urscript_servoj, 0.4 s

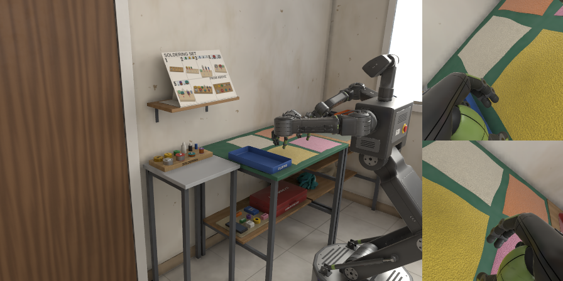R joints 100 33 -109 114 -125 76 -82, 491 -105 87, -1 0 -100, 99 -15 -1, 46, tips 15 16 124, 24 77 125, 6 77 125, -10 40 66, -22 39 60. L joints 85 40 -93 110 51 -66 62, 516 102 80, 1 1 -100, -96 27 -1, 46, tips 15 -17 124, 24 -77 125, 7 -78 125, -10 -40 66, -21 -39 60. Torso joints 363. Base. Camera -538 1677 711, 68 -66 -31, -69 -72 0
servoj([1.7489, 0.5798, -1.9029, 1.9930, -2.1871, 1.3323, -1.4385]) # right
rq_move(133) # right
set_thumb([0.015, 0.016, 0.124]) # right
set_index([0.024, 0.077, 0.125]) # right
set_middle([0.006, 0.077, 0.125]) # right
set_ring([-0.010, 0.040, 0.066]) # right
set_little([-0.022, 0.039, 0.060]) # right
servoj([1.4893, 0.7048, -1.6197, 1.9160, 0.8955, -1.1511, 1.0892]) # left
rq_move(134) # left
set_thumb([0.015, -0.017, 0.124]) # left
set_index([0.024, -0.077, 0.125]) # left
set_middle([0.007, -0.078, 0.125]) # left
set_ring([-0.010, -0.040, 0.066]) # left
set_little([-0.021, -0.039, 0.060]) # left
set_torso([0.363])
set_base([0.000, 0.000, 0.0000])

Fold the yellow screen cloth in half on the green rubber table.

servoj([1.6430, 0.5291, -1.9457, 1.8821, -2.2885, 1.2754, -1.3988]) # right
rq_move(132) # right
set_index([0.024, 0.078, 0.125]) # right
set_ring([-0.010, 0.040, 0.065]) # right
set_little([-0.021, 0.039, 0.060]) # right
servoj([1.4096, 0.6878, -1.6435, 1.8883, 0.7988, -1.1066, 1.1223]) # left
set_index([0.024, -0.078, 0.125]) # left
set_ring([-0.010, -0.040, 0.065]) # left
set_little([-0.022, -0.039, 0.060]) # left
set_base([0.000, 0.000, -0.0001])
